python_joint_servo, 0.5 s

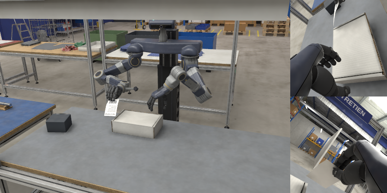R joints 66 62 -110 120 137 54 -83, 548 -161 172, 86 8 -50, 50 5 87, 0, tips 15 42 124, 20 53 125, 4 52 125, -12 50 121, -28 50 109. L joints 28 67 -41 77 74 -98 -35, 550 130 161, 0 0 -100, -36 93 0, 60, tips 15 -9 124, 22 -85 125, 4 -84 125, -13 -85 122, -27 -87 110. Torso joints 489. Base. Camera 1872 579 793, -86 -34 -37, -36 93 -3
right.servo_j([1.156, 1.082, -1.912, 2.089, 2.384, 0.942, -1.452])
right.gripper.move(0.000)
right.move_thumb(0.015, 0.042, 0.124)
right.move_index(0.020, 0.053, 0.125)
right.move_middle(0.004, 0.052, 0.125)
right.move_ring(-0.012, 0.050, 0.121)
right.move_little(-0.028, 0.050, 0.109)
left.servo_j([0.490, 1.176, -0.707, 1.338, 1.287, -1.705, -0.619])
left.gripper.move(0.060)
left.move_thumb(0.015, -0.009, 0.124)
left.move_index(0.022, -0.085, 0.125)
left.move_middle(0.004, -0.084, 0.125)
left.move_ring(-0.013, -0.085, 0.122)
left.move_little(-0.027, -0.087, 0.110)
torso.move(0.489)
base.move(0.000, 0.000, 0.000)

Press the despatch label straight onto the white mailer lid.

right.servo_j([0.553, 0.885, -1.710, 1.975, 2.358, 1.384, -1.705])
right.move_thumb(0.017, 0.050, 0.121)
right.move_index(0.020, 0.046, 0.122)
right.move_middle(0.004, 0.050, 0.123)
right.move_ring(-0.012, 0.049, 0.121)
right.move_little(-0.028, 0.051, 0.109)
left.servo_j([0.491, 1.175, -0.707, 1.340, 1.288, -1.705, -0.618])
left.move_thumb(0.014, -0.009, 0.125)
left.move_index(0.022, -0.084, 0.125)
left.move_middle(0.004, -0.084, 0.126)
left.move_ring(-0.013, -0.084, 0.122)
left.move_little(-0.027, -0.086, 0.109)
